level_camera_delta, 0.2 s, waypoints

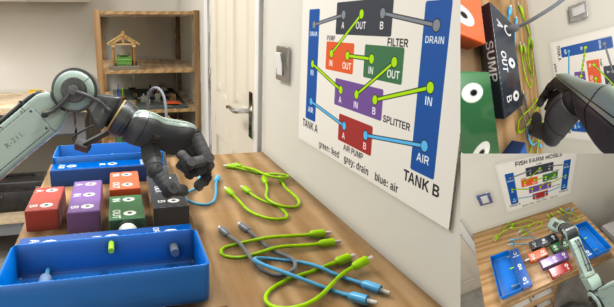R -62 284 816, 48 77 -42, 73 -9 68, 6, tips 22 38 129, 24 74 131, 8 53 90, -13 48 79. Base. Camera 371, 0 25 97, 100 0 0

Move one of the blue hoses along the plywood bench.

R538507462504512505499t501499500i499501500m500500500r500500500 B500500500
